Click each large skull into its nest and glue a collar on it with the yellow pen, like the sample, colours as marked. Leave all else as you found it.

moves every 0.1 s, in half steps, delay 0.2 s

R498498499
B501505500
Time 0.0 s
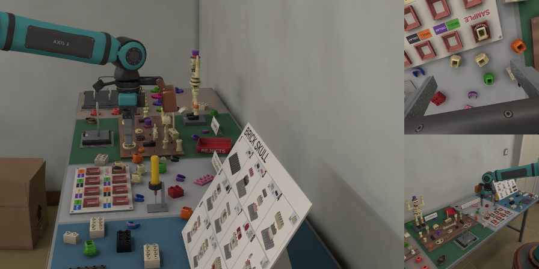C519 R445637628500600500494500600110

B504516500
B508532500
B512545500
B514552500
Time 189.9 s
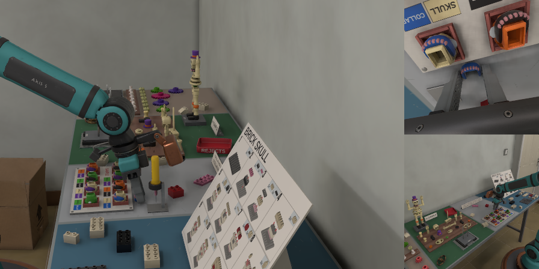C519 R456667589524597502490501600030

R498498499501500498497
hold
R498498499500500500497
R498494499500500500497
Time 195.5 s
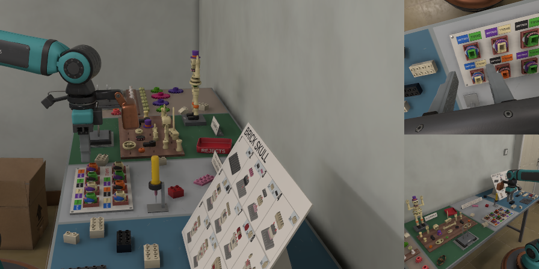C519 R423635580500600500485500599042

hold
hold
hold
hold
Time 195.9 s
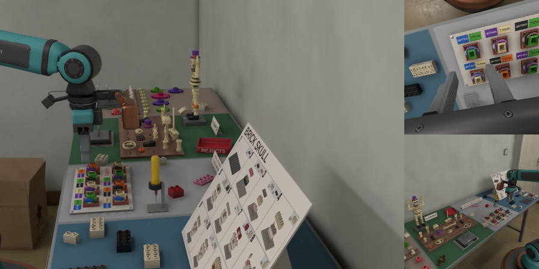C519 R423635580500600500485500599042

hold
hold
hold
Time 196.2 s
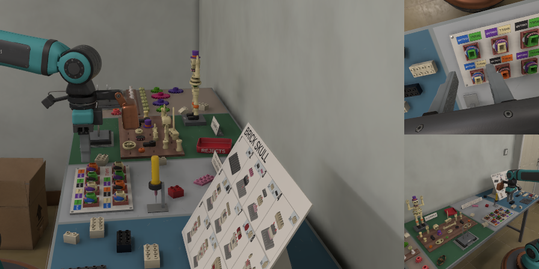C519 R423635580500600500485500599042

hold
hold
hold
hold
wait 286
done
